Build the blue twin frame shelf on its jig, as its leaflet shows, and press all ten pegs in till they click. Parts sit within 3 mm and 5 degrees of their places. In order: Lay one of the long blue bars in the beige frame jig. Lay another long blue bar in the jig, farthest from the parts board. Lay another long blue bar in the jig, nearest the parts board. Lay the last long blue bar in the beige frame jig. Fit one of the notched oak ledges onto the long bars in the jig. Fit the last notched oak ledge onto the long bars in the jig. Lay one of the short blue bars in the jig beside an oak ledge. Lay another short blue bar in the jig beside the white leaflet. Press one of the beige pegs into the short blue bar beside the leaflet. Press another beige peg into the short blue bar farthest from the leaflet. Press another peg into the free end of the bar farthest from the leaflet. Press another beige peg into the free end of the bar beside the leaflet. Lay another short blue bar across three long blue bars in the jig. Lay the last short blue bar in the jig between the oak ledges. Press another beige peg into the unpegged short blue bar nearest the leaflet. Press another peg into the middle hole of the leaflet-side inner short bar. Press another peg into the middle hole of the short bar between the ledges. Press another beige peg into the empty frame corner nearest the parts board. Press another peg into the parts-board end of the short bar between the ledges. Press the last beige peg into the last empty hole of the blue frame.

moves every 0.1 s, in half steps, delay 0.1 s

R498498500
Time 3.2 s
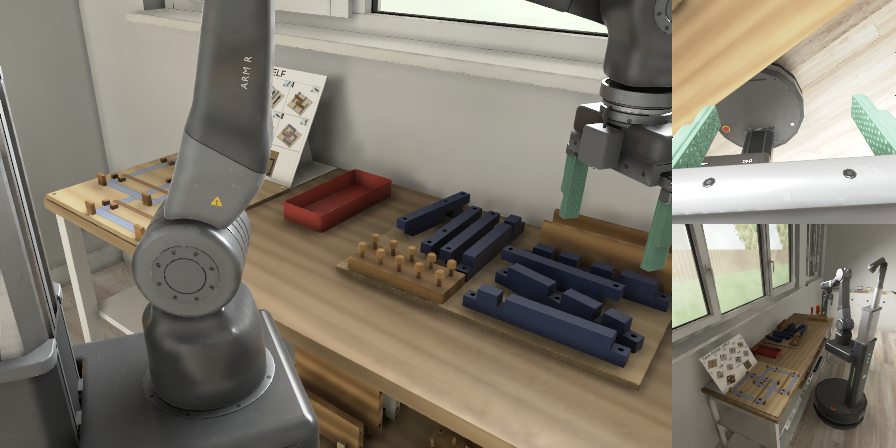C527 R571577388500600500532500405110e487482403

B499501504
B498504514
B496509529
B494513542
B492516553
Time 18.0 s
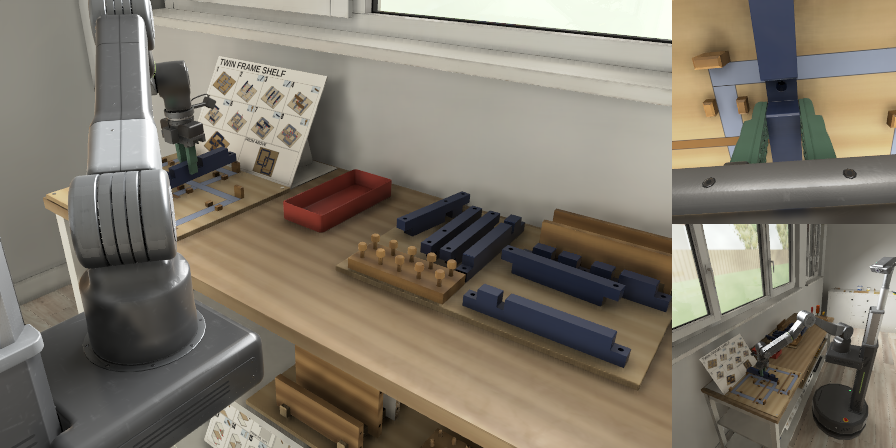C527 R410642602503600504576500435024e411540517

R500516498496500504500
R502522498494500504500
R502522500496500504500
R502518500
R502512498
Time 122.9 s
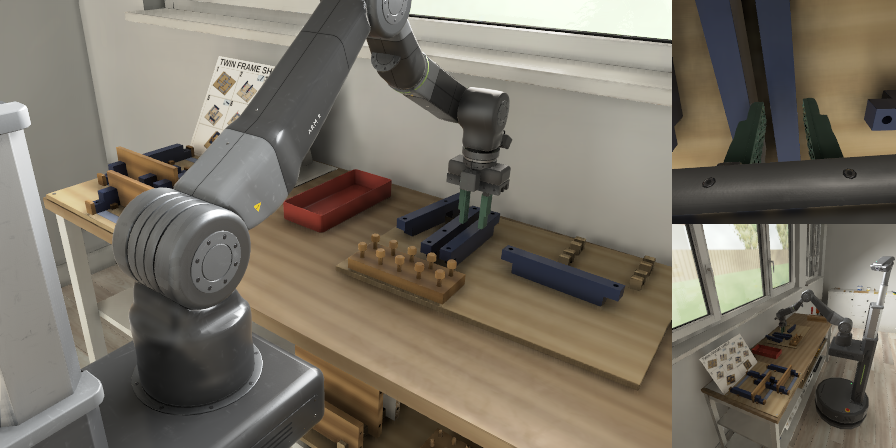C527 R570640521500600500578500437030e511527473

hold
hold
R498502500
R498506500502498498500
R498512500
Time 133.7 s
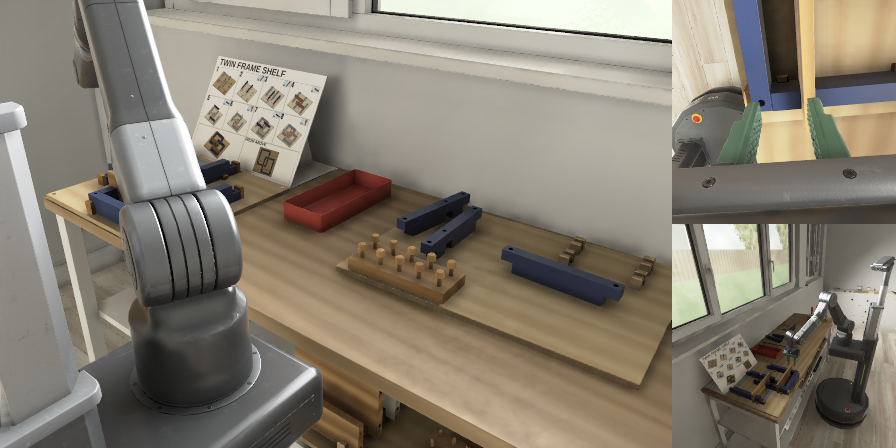C527 R406623546499600501565500576037e424509472

R602498464
R602502466
R602504466
R602504464500502500500
R602504464
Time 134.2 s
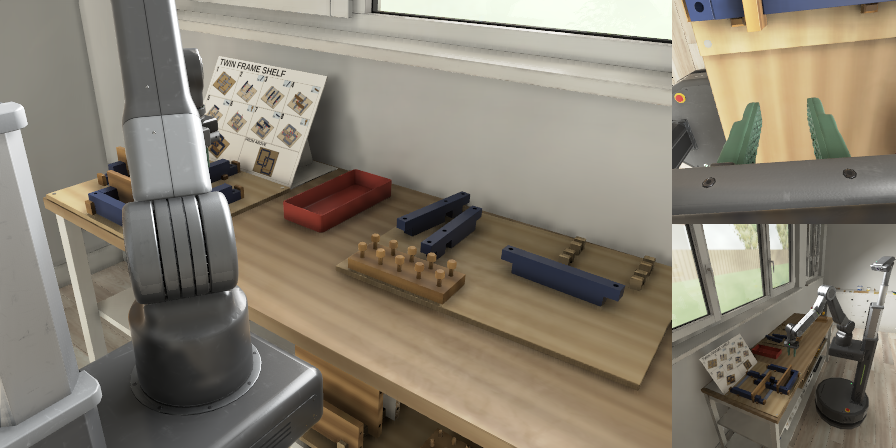C527 R437624536499600501566500576037e439502468

R602504466
R602506466
R602504464
R602504464
R602504464
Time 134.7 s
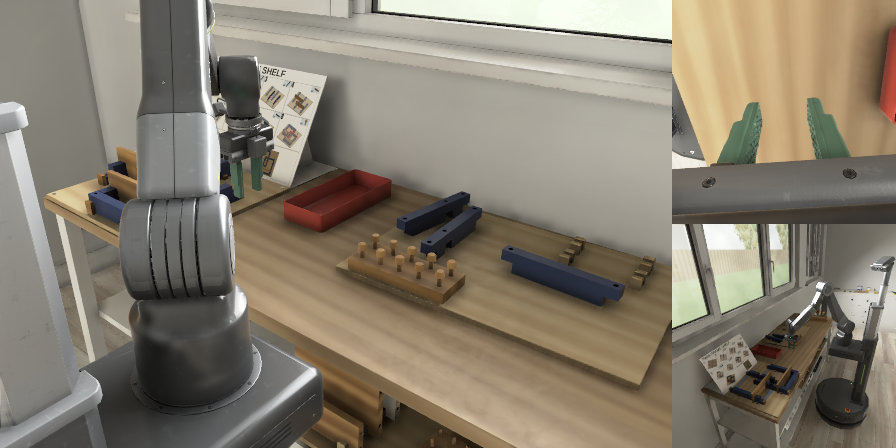C527 R465625527499600501566500575037e453498465

R600504466500502498500
R600504466
R602504464
R602504464
R602504464
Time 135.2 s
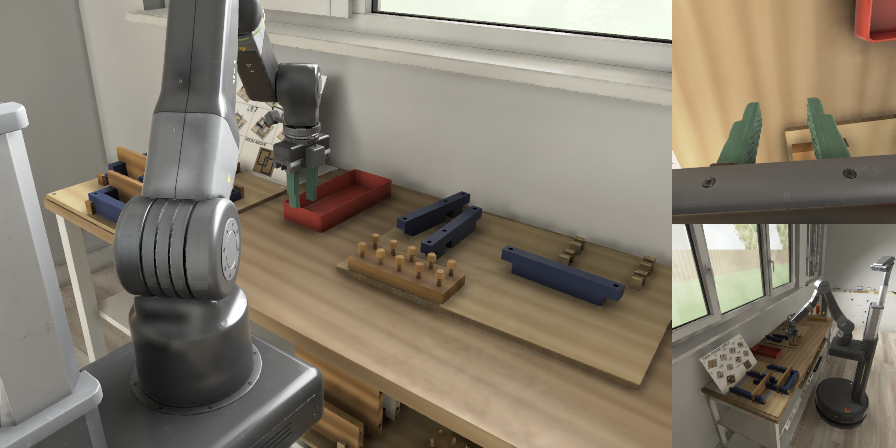C527 R493627518499600501566500575037e467498464

R602504464
R602504466
R600506466
R600506464
R600504464500502498500
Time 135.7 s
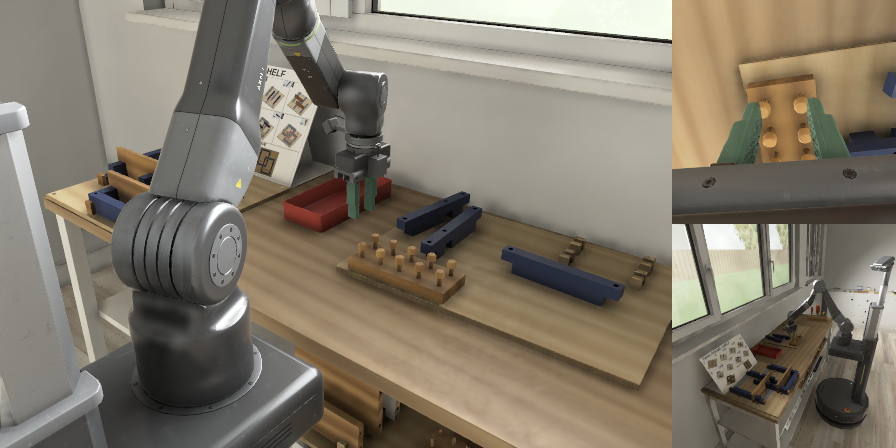C527 R522629510499600501566500575037e483501462

R600504464
R602504464
R602504466
R600504466
R600504466
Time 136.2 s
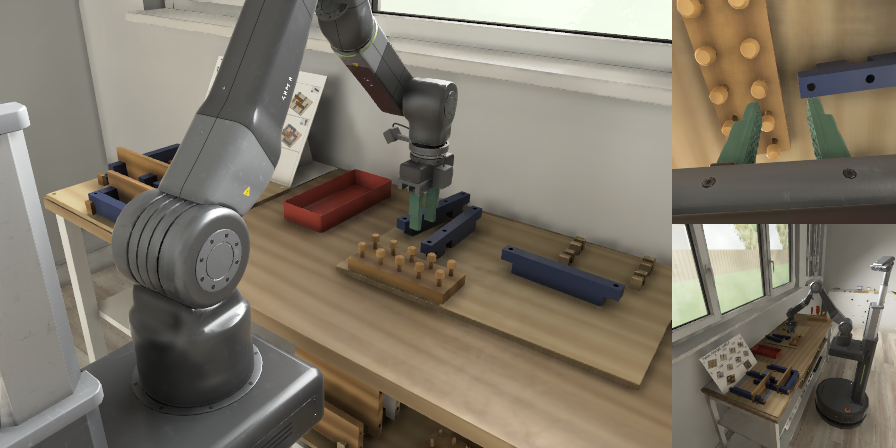C527 R550630501499600501567500574037e499506460

R600506464500502500500
R600506464
R600506466
R598508466
R598510466
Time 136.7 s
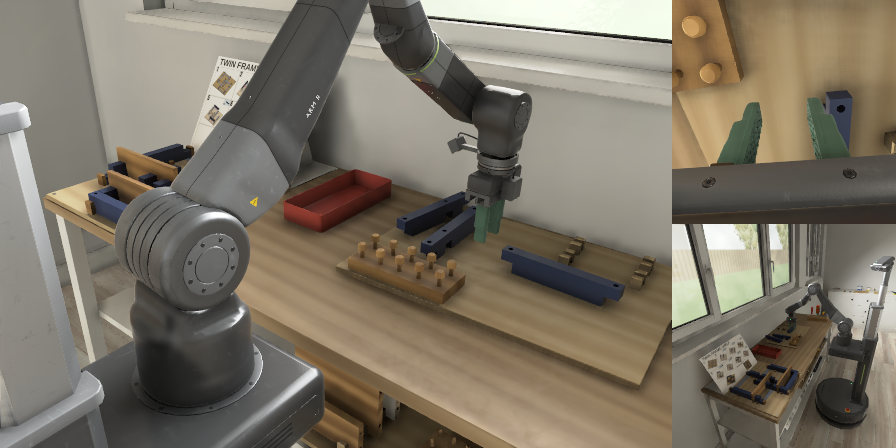C527 R576632492499600501568500574037e516515457

R596512468
R588516470
R562520478
R536520486500502498500
R514512494
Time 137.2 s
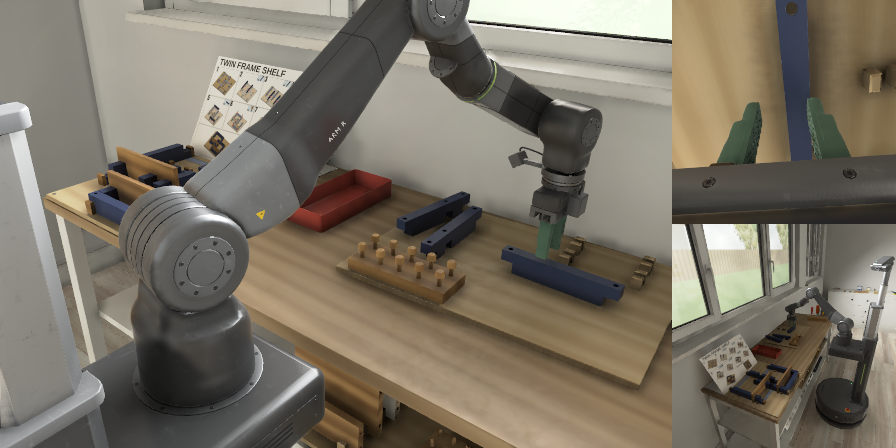C527 R599638485499600501568500573037e529526455

hold
R498498500
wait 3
R496498500
R496498502
hold
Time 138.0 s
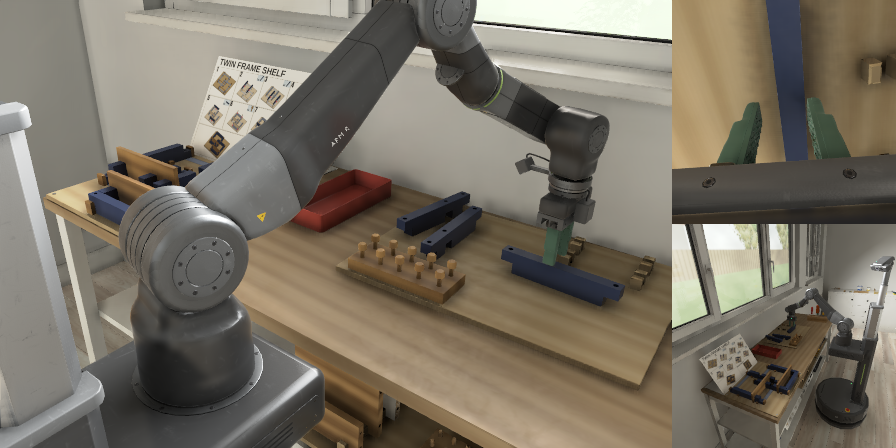C527 R599638485499600501568500573037e529527455

hold
hold
R504506498498498500500
R512518498
R516530496
R512536492
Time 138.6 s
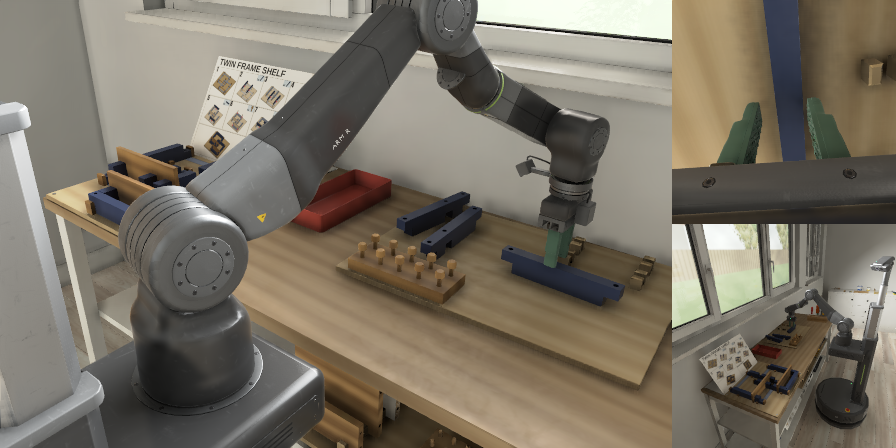C527 R602642485499600500567501574037e531531456

R506532494
R500524498
R498510500
R498502500
hold
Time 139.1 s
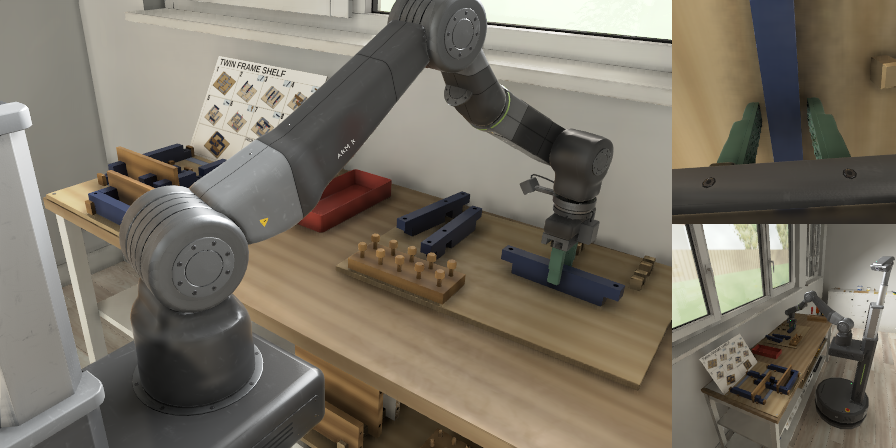C527 R603648484499600500568500574037e533534456

R498498500500498498462
hold
R498498498500500500500
R498498498
hold
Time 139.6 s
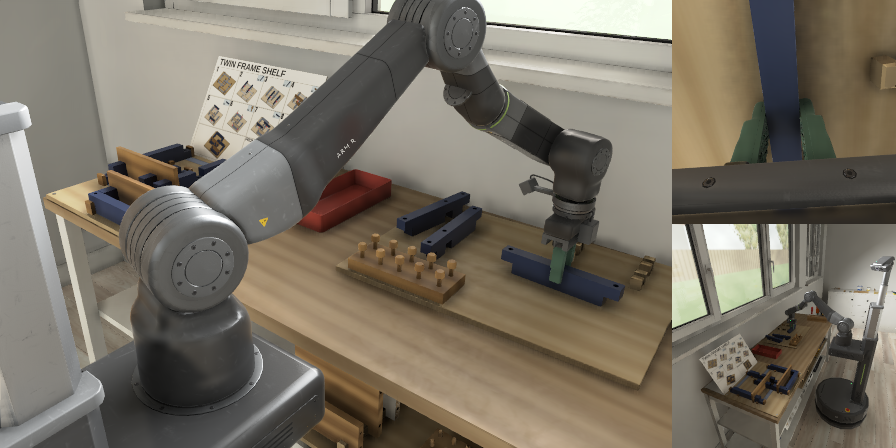C527 R603648484500600500567500574023e533534456

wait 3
R492480506
R482462514
R460452530
R440452548
R428458562500498500500
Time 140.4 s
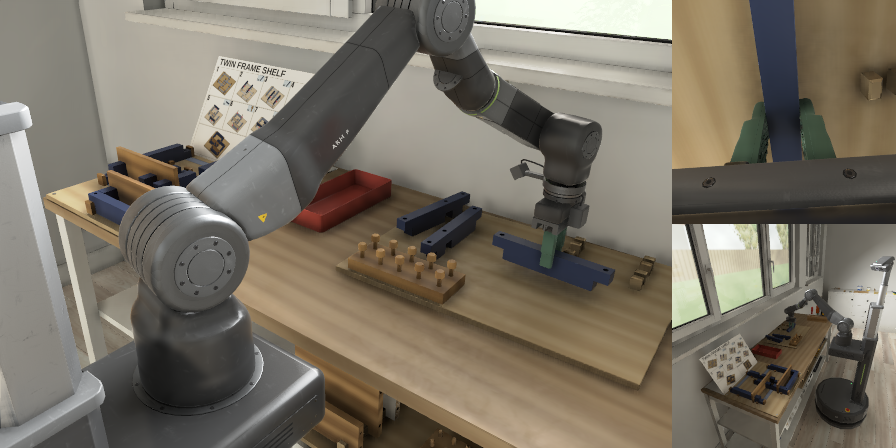C527 R595639490500600500567500574023e526526458

R422470566
R420480566
R420484566502498502500
R420486568
R420488568
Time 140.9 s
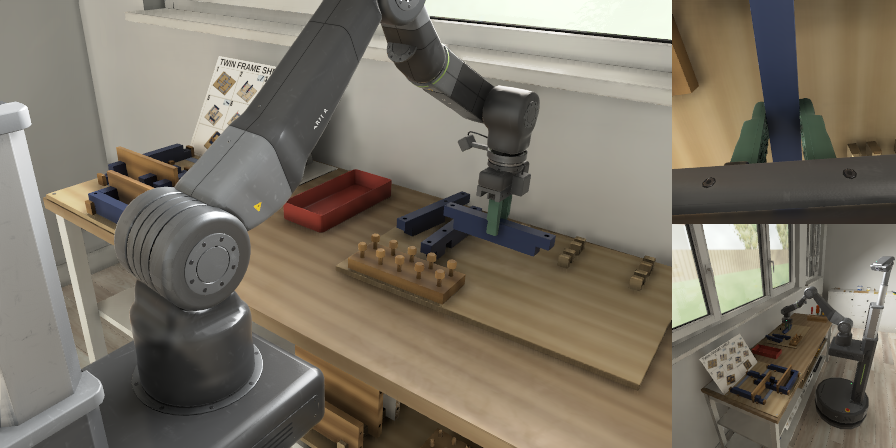C527 R573634509499600501566500575023e512520466

R418490566
R418490566
R420490566502498500500
R420490566
R420490566
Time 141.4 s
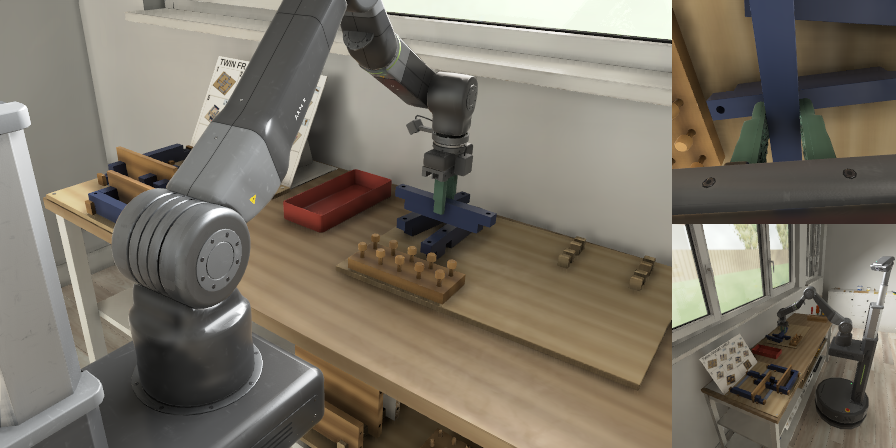C527 R551632527499600501565500576023e499517474

R420490568500498502500
R422490568
R422490566
R420490566
R420492566502498502500
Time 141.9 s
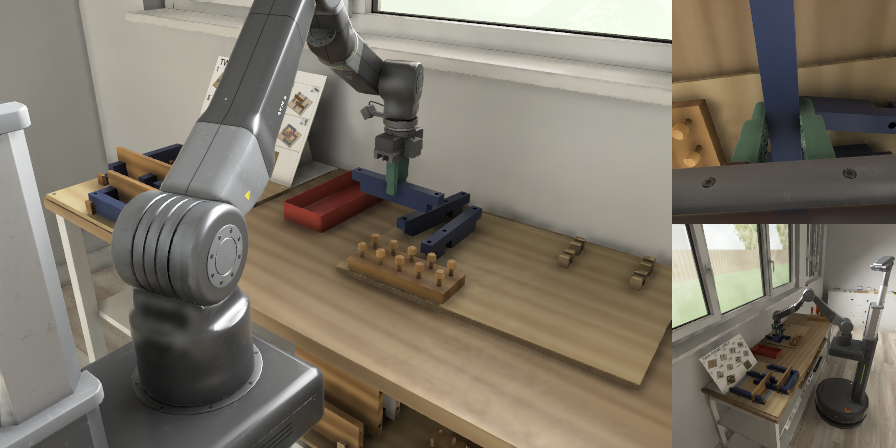C527 R526629548499600501565500576023e486519482

R420494566
R422496564
R424500562
R430504558502498500500
R448510542
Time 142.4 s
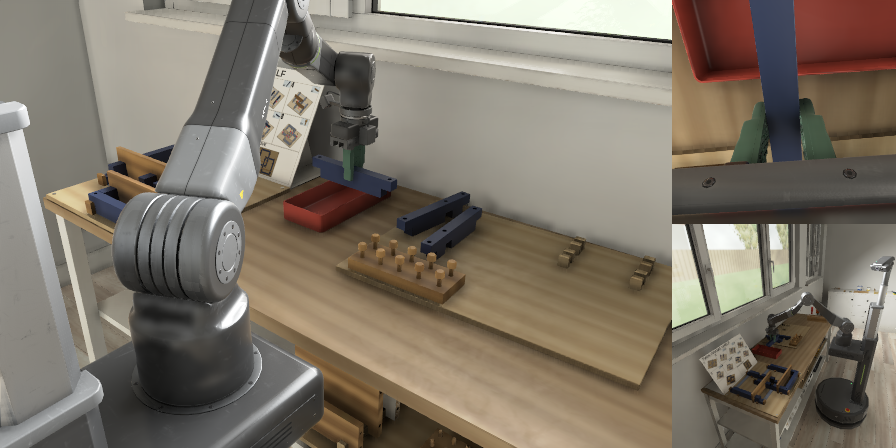C527 R506630565498600501563500577023e475525490

R470512524
R488508508
R496502500
hold
hold
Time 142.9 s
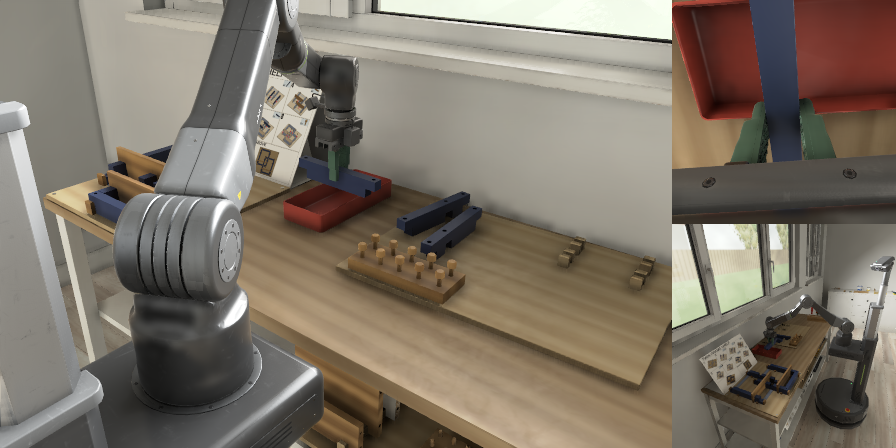C527 R503632568498600502563500577023e473527492

hold
hold
R502496496
R504496496
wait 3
B500502500
B500507500
